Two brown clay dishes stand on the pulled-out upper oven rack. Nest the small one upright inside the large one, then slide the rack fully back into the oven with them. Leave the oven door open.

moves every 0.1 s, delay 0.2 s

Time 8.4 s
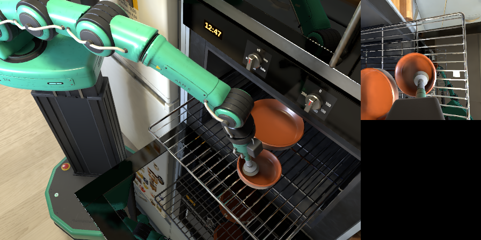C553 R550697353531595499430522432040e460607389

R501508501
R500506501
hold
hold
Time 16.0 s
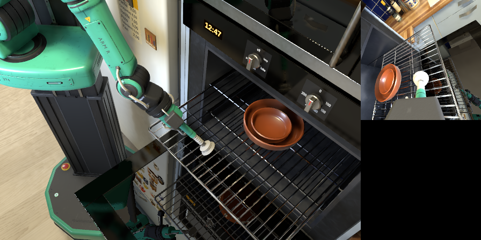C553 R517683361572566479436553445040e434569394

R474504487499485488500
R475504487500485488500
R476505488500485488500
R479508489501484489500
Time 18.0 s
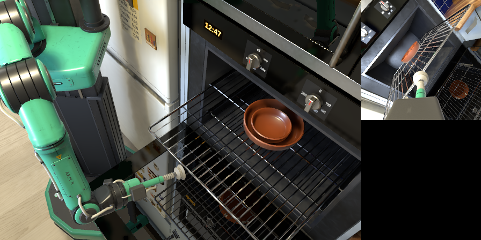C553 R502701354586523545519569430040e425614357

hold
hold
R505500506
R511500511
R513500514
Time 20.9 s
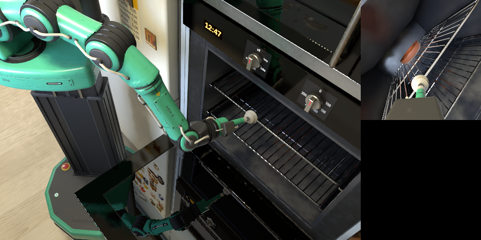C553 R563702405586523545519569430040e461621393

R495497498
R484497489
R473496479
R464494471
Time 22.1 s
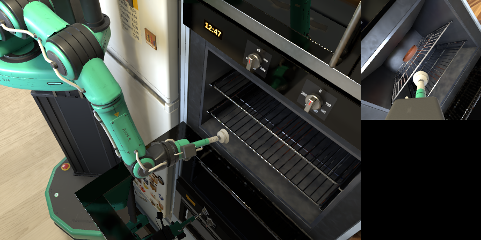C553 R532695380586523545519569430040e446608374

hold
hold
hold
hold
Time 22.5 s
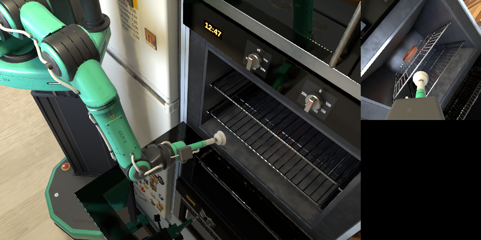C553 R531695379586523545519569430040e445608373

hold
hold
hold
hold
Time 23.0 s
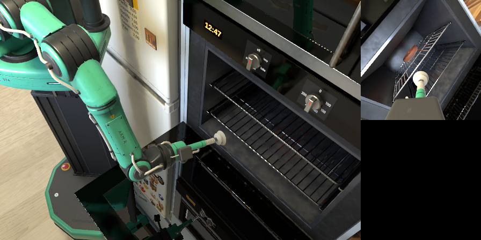C553 R531695379586523545519569430040e445608373

done
